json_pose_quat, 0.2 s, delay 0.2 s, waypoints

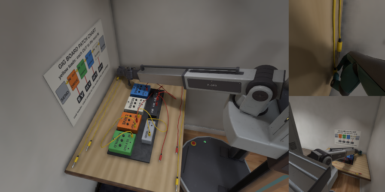R 905 -303 19, 11 -82 -57, 99 13 0, 0, tips 17 35 104, 19 58 104, 6 36 87, -8 31 78, -18 32 70. Base. Camera 348 688 902, 25 -65 -72, -94 -34 -1
{"arm": {"position": [0.905, -0.303, 0.019], "rotation": [0.348, 0.583, 0.667, -0.306], "gripper": 0.000, "thumb": [0.017, 0.035, 0.104], "index": [0.019, 0.058, 0.104], "middle": [0.006, 0.036, 0.087], "ring": [-0.008, 0.031, 0.078], "little": [-0.018, 0.032, 0.070]}, "base": [0.000, 0.000, 0.000]}

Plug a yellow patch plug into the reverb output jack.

{"arm": {"position": [0.905, -0.303, 0.017], "rotation": [0.350, 0.585, 0.666, -0.303], "thumb": [0.018, 0.045, 0.098], "index": [0.021, 0.047, 0.097], "middle": [0.006, 0.034, 0.083], "ring": [-0.008, 0.030, 0.074], "little": [-0.017, 0.031, 0.067]}}
